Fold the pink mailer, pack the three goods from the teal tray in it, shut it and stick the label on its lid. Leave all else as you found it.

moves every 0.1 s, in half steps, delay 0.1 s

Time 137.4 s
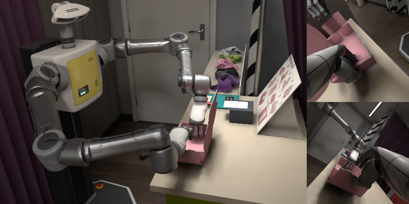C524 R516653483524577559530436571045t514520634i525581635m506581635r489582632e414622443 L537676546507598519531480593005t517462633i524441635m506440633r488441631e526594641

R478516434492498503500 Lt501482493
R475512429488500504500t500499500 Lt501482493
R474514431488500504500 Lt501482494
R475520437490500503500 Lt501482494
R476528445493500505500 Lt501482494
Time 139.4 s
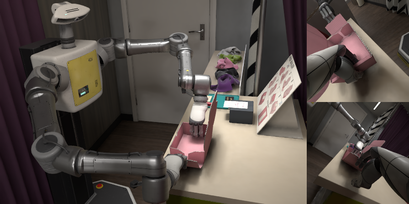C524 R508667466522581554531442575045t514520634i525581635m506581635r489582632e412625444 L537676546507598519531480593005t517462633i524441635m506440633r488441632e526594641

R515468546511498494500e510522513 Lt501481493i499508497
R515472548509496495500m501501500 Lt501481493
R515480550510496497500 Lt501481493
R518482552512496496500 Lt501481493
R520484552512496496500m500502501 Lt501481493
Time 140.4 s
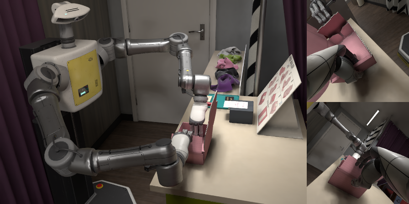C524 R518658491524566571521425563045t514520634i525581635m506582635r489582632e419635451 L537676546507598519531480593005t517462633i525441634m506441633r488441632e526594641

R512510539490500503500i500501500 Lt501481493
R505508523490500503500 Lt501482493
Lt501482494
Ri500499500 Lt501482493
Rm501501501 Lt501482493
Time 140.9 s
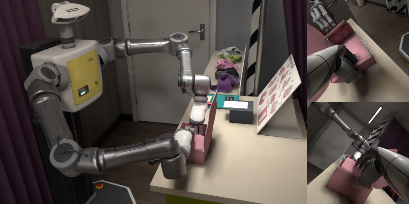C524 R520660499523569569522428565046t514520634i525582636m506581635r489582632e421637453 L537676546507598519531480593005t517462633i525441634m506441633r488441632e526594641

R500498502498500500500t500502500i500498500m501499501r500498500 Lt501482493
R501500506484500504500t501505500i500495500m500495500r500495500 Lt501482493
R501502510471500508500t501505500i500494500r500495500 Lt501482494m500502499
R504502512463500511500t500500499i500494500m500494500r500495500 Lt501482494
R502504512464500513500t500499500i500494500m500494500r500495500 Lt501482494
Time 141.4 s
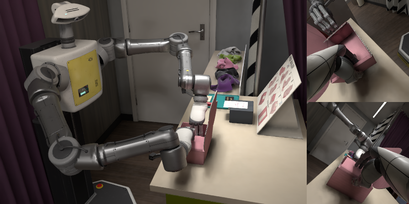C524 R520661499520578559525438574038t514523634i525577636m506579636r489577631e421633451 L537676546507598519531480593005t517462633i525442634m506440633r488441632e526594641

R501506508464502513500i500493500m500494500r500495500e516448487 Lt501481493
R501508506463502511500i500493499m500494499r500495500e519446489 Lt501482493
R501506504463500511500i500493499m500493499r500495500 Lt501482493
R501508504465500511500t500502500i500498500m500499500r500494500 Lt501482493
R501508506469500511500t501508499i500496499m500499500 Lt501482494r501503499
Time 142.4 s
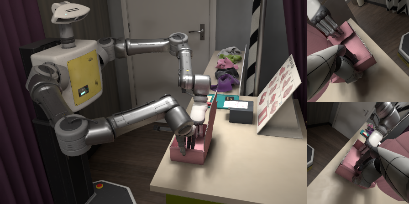C524 R520666499502600507533493594023t515528634i525565635m507569635r489564632e430613449 L537676546507598519531480593005t517462633i525441635m506440633r489441632e526594641

R501512504486500504500t500505499m500498500r500498499 Lt501482494
R500512502488498504500t499504500i500496499m500498500 Lt501482494
R498514502490500503500t499504500m500498500 Lt501482494
R498516502492500503500t499505499i499496499m500498499 Lt501482493
R498514500492500501500t499507498i499495499m500497499 Lt501482493
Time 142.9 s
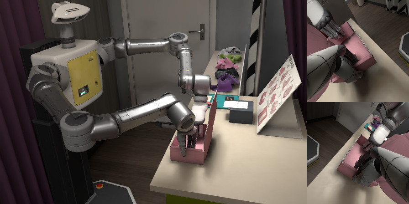C524 R520669499498600496532505594016t516532634i525562634m506566635r489562631e433611451 L537675546507598519531480593005t517462633i525441635m506440633r489441632e526594641

R500514500494500501500t499508498i499494499 Lt501482494
R500516500496500501500t499509498m500498500 Lt501482494
R498520498496500503500t499509498i499494498r500499500 Lt501482494r500504498
R498518498496500503500t499511497i499493498m500499500 Lt501482494
Rt498511497m500499500 Lt502482493
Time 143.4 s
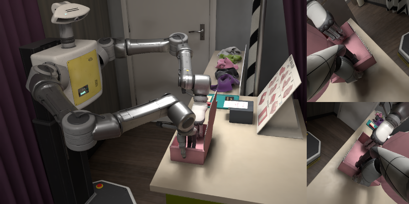C524 R520671499497600491533509594012t516534633i524560634m506563634r489561631e434610451 L537675546507598519531480593005t517462633i525441635m506440633r489441632e526594641

Rt498511497i499493498m500498500 Lt502482493r500503499
Rt498511497i499493498 Lt502482493
Rt498511497m500498500 Lt502482494
Rt498511497i499493498 Lt502482494
Rt498512496i499492497m500498499 Lt501484494i499508497
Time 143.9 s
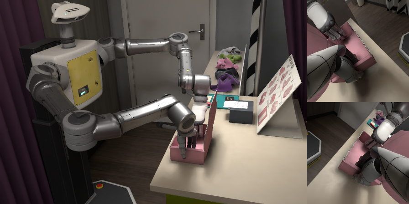C524 R520671499497599490533510594009t516535633i524559635m506561634r489561631e435611452 L537675546507598519531480593005t517462633i525441635m506440633r489441632e526594641

Rt498518494i498489496m500496498r500499500 L499508504t501493498i499503499m500501500r500501499
R498508500t498519494 L499504504t500500499i499500500m500499500r500499500
R498508500t498520493i498488495r500498499 L499502504t500501500i500499500
R498508498t498521493i498487495m499496499 Lm500499500r500499500
R498510498t498522492i498486494m499495498 L499500504i500499500m500499500r500499500
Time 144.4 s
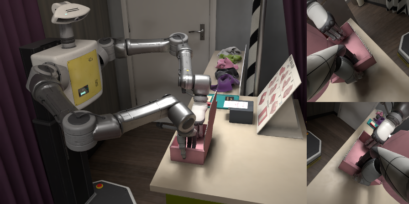C524 R520671499497599490533510594006t516536633i524558635m507560634r489560630e434611452 L537675546507598519531480593008t516464633i524440635m506439633r489440632e526594641

Rt498523492i498485494 L499494504t500501500i500498500m500498500r500498500
R500512498498500500500t498524491i498484493m500494497 L498480502498500500500t499505500i500493500m500493500r500495500
R500514498496500501500t498525490r500498500 L498460502494500503500t499508501i500488500m500489501r500487500
R498514500494498503500t497525490m500494497 L496438503490498503500t499506501i500488500m500492501r500490499
R500516500494498503500t497525490 L496424501484496504500i500495500m500496501r500494500e496472531
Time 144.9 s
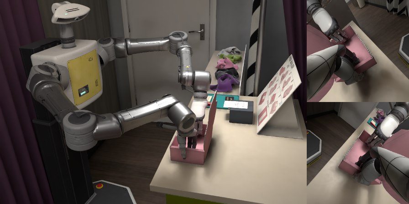C524 R520672498496599488533512594004t517538633i526558635m506559633r489559630e435610452 L537670547506598517531482593024t515469634i525429635m506429634r489429632e526592643

R500518500494500503500t497524490r500497499 L490422497481490505500r500499500e494468539
R498520500494500501500t503526489m500495498 L481428495476480503500i500502500
R500520500494500503500t503526489 L473446492474466500500
R500522498496500503500t503527489e511502508 L466462489471458498500
R500522498496498503500t503527489i496485494 L460472486471454498500
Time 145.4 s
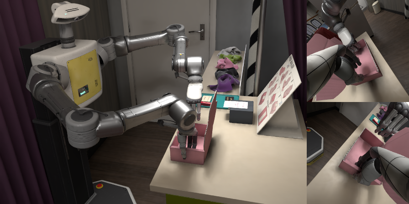C524 R520672499494598483532518593004t516537633i526556634m507558633r489558630e437609453 L532652545504600498512502599028t515471634i525427635m506427635r489426631e524584654

Rt503527489 L457476482471454498500
Rt503527489 L455476482471454498500
Rt503528489 L457476482469452498500
Rt503528489 L457476480469452496500
Rt503528489 L459476480471452496500
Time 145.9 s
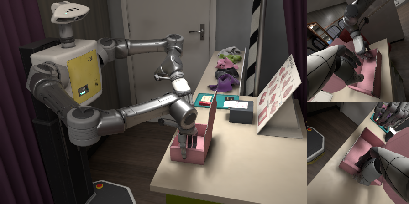C524 R521672499494598482532519593004t516537633i526556634m507557633r489557630e438608453 L522645540512596476471527592028t515471634i525427635m506427635r489426631e522599664

Rt503528489 L469482484477466497500
R497522496502500500500t503528489 L487492492
Rt503528489 L497500496498496498500
Rt503528489
Rt503528489
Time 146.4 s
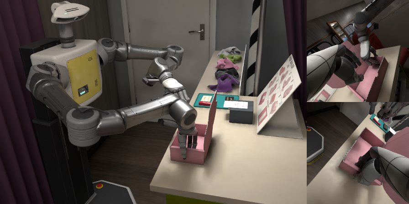C524 R521672499494598482532519593004t516536633i526555634m507557633r489557630e438608453 L517641538519592467455538581028t515471634i525427635m506427635r489426631e520614660

Rt503528489
Rt503528489 Lt501495500i501492501m500498501
Rt503528489 Lt504478498i502474501m500482505r499491502
Rt503528489 Lt509452489i503444489m500445500r498471502
Rt503528489 Lt513437472i503437476m499430488r495442492
Rt503528489 Lt512447468i501455476m498440477r494434476
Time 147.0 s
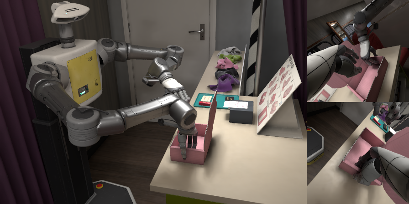C524 R521672499494598482532519593004t516536633i526555634m507557633r489557630e437608453 L517642538519593467455538581035t521437629i527383631m507387639r487405634e521615660

Rt503528489 Lt506473480i500479485m498463476r495456477
Rt503528489 Lt502492493i500492492r497483487
Rt503528489 Lt500501501i498503503m500497497r499496496
Rt503528489 Lt498509502i492530521m499527517r500514510
Rt503528489 Lt496524497i490567529m500585516r503560519
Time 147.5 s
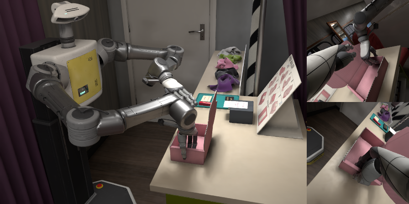C524 R521672499494598482532519593004t516536633i526555634m507557633r489557630e437608453 L517641538519592467455538581036t529399605i527353613m505340615r481349611e521615660

Rt503528489 Lt494543486i494582518m502606475r506598490
Rt503528489 Lt495542483i499561503m503574450r507583453
Rt503528489 Lt498524483i502537496m502527459r501541449
Rt503528489 Lt499509491r501508470
Rt503528489 Lt499505497i500507498m500502493r501501493
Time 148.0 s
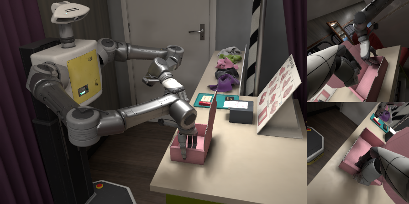C524 R521672499494598482532519593004t516536633i526555634m507557633r489557630e437608453 L517641538519592467455538581000t523448589i519444636m506452586r489457579e520615660

Rt503528489 Lr500500495
Rt503528489 L491506481498490498500t500502499i500501500
Rt503528489 L477516455493474497500
Rt503528489 L467524438493466495500
Rt503528489 L464524433493462493500e491568370
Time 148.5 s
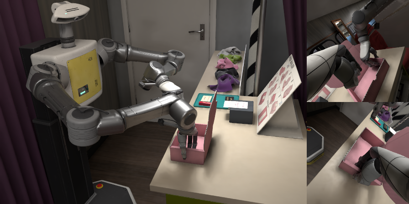C524 R521672499494598482532519593004t516536633i526555634m507557633r489557630e437608453 L514644532524591467447541574000t523452587i519448635m506453580r489457572e521620653

Rt503528489 L464524433493462491500e480560365
Rt503528489 L464524433491462491500e470554365
Rt503528489 L472526435493466491500e466544382
Rt503528489 L483532438495472493500e465534398
Rt503528489 L494534444497480494500
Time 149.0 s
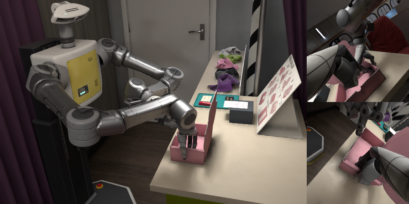C524 R521672499494598482532519593004t516536633i526555634m507557633r489557630e438608453 L507650516539587471430549551000t523452587i519448635m506453580r489457572e515635620

Rt503528489 L501532453497486496500
Rt503528489 L506530459500490498500
Rt503528489 L508528460500490498500
Rt503528489 L506520473
Rt503528489 L503508490498498500500
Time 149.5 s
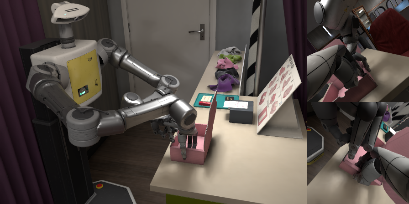C524 R521672499494598482532519593004t516536633i526555634m507557633r489557630e438608453 L508658504545586475425551542000t523452587i519448635m506453580r489457572e508640605

Rt503528489
Rt503528489
Rt503528489
Rt503528489
Rt503528489
Rt503528489 L502502502
Rt503528489
Rt503528489
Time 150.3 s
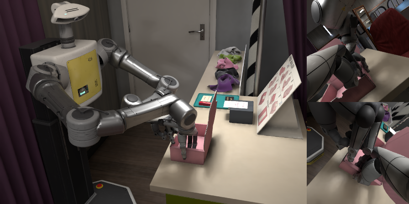C524 R521672499494598482532519593004t516536633i526556634m507557633r489557630e438608453 L508658503545586474425551542000t523452587i519448635m506453580r489457572e508641604

Rt503528489
Rt503528489
Rt502525491i496488495m500498499
Rt502521493i497490496m500499500r500500501 L502504500
Rt502518494i498491496 L504506497
Rt501516495i499492497m500500501 L504508497
Rt501515495 L502506500
R497516496t501514496i498493497 L500508500e502496500
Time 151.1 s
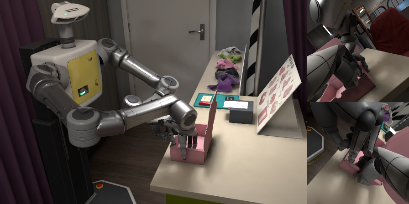C524 R521673499494598482532519593005t516536633i525556634m507558633r489558631e438609453 L509660503545586475425551542000t523452587i519448635m506453580r489457572e507641604

Rt501513496 L500508500
Rt501513496i499493497 L500510502i500501500
Rt501512496 L500514502
Rt501512497 L500516500
Rt501512497 L502520500
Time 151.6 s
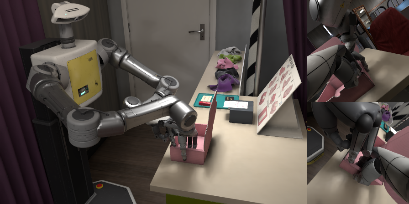C524 R521673499494598482532519593005t516536633i525557635m507558634r489558631e437609453 L509661503545586474425552541000t523452587i519446635m506453580r489457572e507641605

Rt501512497 L504522499i500503499
Rt501512497 L504526499i500504499
Rt501512497 L504528499
Rt501512497 L506530499i501505498
Rt501512497 L506530499
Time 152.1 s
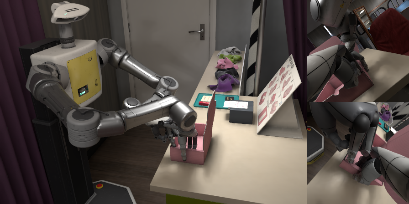C524 R520674498494598482532519593006t516536634i525557635m507559634r489558631e438609453 L509662503545585473426553541000t523452587i518445635m506453580r489457572e507642605

Rt501512497 Li501506498
Rt501512496 Li501506498
Rt501512496m499498499
Rt501512496 Li501507498
Rt501512497
